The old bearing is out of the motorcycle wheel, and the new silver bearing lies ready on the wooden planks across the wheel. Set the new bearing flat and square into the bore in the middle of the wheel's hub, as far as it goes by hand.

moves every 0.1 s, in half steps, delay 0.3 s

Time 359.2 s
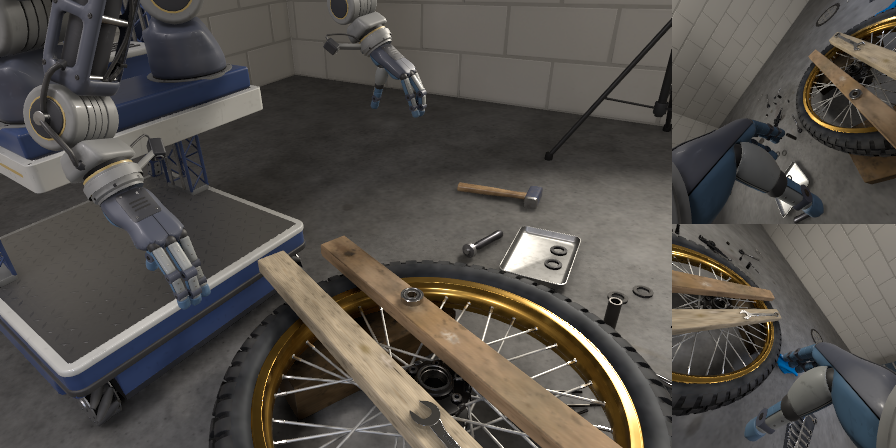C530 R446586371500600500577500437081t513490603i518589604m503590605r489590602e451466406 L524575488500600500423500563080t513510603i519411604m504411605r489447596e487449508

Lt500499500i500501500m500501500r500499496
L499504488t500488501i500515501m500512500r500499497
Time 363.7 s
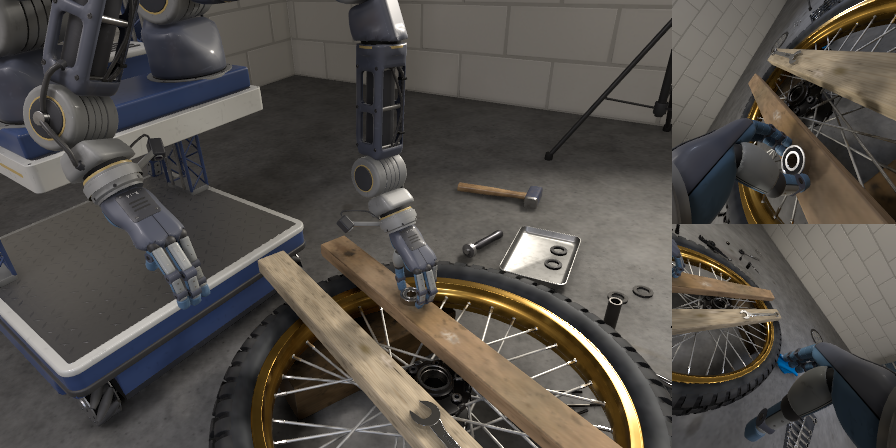C530 R446586371500600500577500437081t513490603i518589604m503590605r489590602e451466406 L524637421500600500446500584038t513487605i520434606m505438605r492466556e508511457

hold
Lt500488498i500506499m500507498
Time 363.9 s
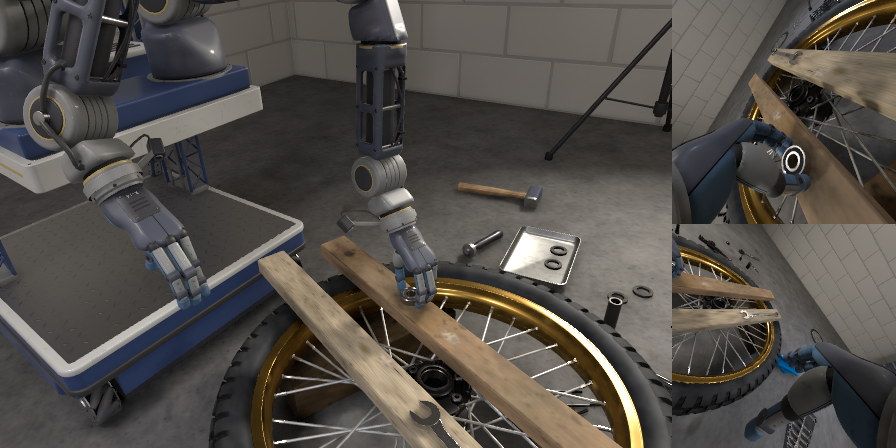C530 R446586371500600500577500437081t513490603i518589604m503590605r489590602e451466406 L524637421500600500446500584037t513488605i520434606m505440606r492466556e508510457

Lt500487497i499507499m500509498r500500498
Lt500484497i499508499m500510497r500500498
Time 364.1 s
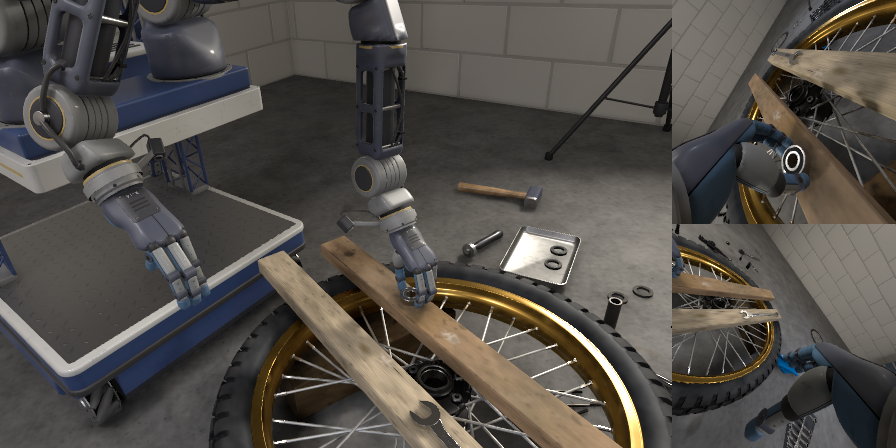C530 R446586371500600500577500437081t513490603i518589604m503590605r489590602e451466406 L524637421500600500446500584035t513486605i520436605m505439605r492466556e508510457

Lt501483496r500500498
Lr500500498
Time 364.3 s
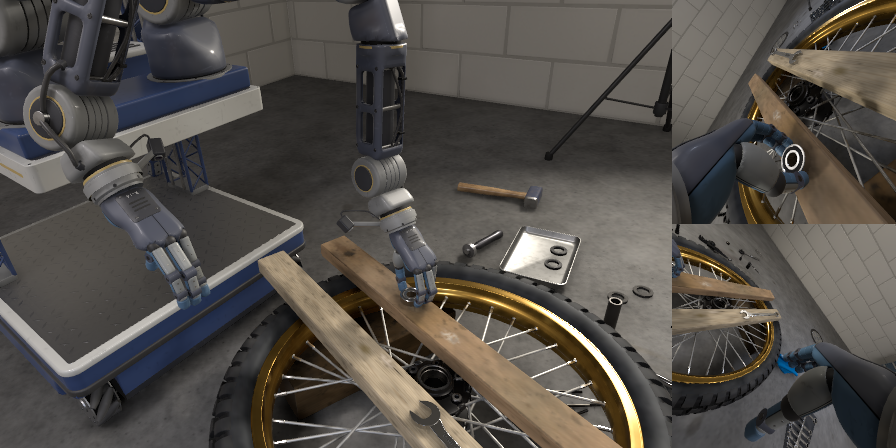C530 R446586371500600500577500437081t513490603i518589604m503590605r489590602e451466406 L524637421500600500446500584033t513484604i520437605m505439605r492466553e508511457

Lr500500498
hold
